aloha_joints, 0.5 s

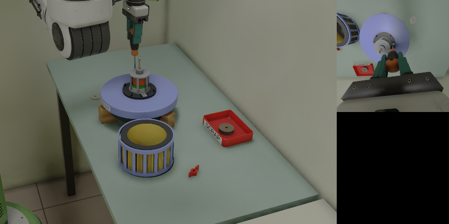R joints -137 90 94 82 -91 -89 9, 291 527 283, -3 -4 -100, -72 70 -1, 30. Torso joints 480. Base. Camera 760 -981 998, -18 82 -54, 97 24 3
[-2.383, 1.571, 1.639, 1.425, -1.580, -1.552, 0.162, 0.32, 0.480, 0.000, 0.000, 0.000]

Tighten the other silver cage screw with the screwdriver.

[-2.397, 1.549, 1.616, 1.417, -1.600, -1.550, -0.960, 0.23, 0.480, 0.000, 0.000, 0.000]
